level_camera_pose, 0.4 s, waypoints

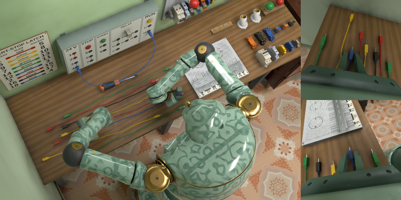R 310 1789 671, 62 74 28, 42 0 -91, 21. L -181 1788 431, -60 74 -30, -45 0 89, 21. Base. Camera 2606, 9 94 34, 100 -10 0
R578947418562574528542500409021 L455947358440574470455500589021 B500500500

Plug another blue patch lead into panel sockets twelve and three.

R578947418561574529543500410000 L455947358440574470455500589000 B501500499
